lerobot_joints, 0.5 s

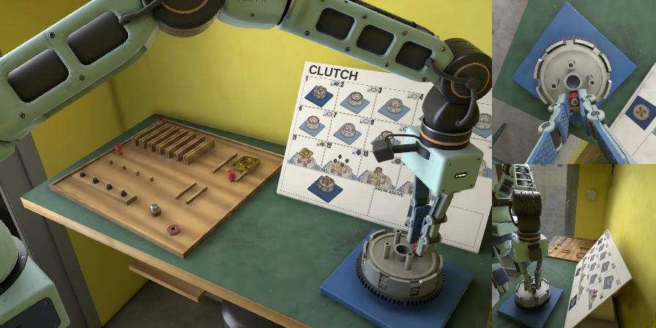R joints 22 60 -27 59 25 66 -13, 563 -369 113, -1 0 -100, 55 83 0, 16. Torso joints 400. Base. Camera 8 -545 610, 59 60 -54, 69 -72 -6
{"j1.pos": 22.0, "j2.pos": 59.9, "j3.pos": -26.6, "j4.pos": 59.3, "j5.pos": 24.9, "j6.pos": 66.2, "j7.pos": -13.3, "grip.pos": 12, "t1.pos": 399.9, "forward.pos": 0.0, "left.pos": 0.0, "turn_left.pos": 0.0}

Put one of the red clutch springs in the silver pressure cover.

{"j1.pos": 22.0, "j2.pos": 60.1, "j3.pos": -26.6, "j4.pos": 59.4, "j5.pos": 25.1, "j6.pos": 65.9, "j7.pos": -12.9, "grip.pos": 22, "t1.pos": 399.9, "forward.pos": -0.1, "left.pos": 0.1, "turn_left.pos": 0.0}
